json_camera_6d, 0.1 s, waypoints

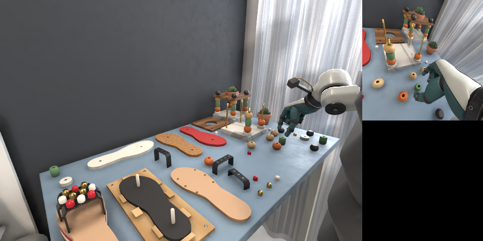R 385 33 716, -27 90 35, 11 -33 94, 35, tips 15 12 124, 15 81 126, 6 44 74, -10 40 66, -22 39 60. Base. Camera 346, -4 -94 -33
{"arm": {"position": [0.385, 0.033, 0.716], "rotation": [-0.957, -0.289, 0.010, 0.110, -0.333, 0.937], "gripper": 0.035, "thumb": [0.015, 0.012, 0.124], "index": [0.015, 0.081, 0.126], "middle": [0.006, 0.044, 0.074], "ring": [-0.010, 0.040, 0.066], "little": [-0.022, 0.039, 0.060]}, "base": [0.000, 0.000, 0.000]}

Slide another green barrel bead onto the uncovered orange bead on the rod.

{"arm": {"position": [0.387, 0.040, 0.719], "rotation": [-0.957, -0.289, 0.010, 0.110, -0.333, 0.937], "gripper": 0.031, "thumb": [0.015, 0.017, 0.124], "index": [0.015, 0.076, 0.125], "middle": [0.006, 0.044, 0.073], "ring": [-0.010, 0.040, 0.066], "little": [-0.021, 0.039, 0.058]}, "base": [0.001, 0.000, -0.001]}
